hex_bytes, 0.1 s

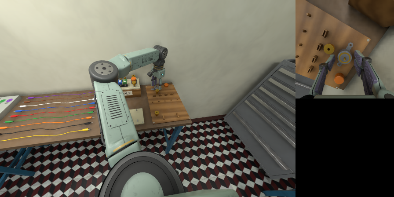R 69 481 584, 0 100 0, -59 0 81, 54. Base. Head -7 47. Camera 516, 0 73 68, 100 0 0

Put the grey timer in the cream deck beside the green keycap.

8017FF81F8008008008C1800800800800800
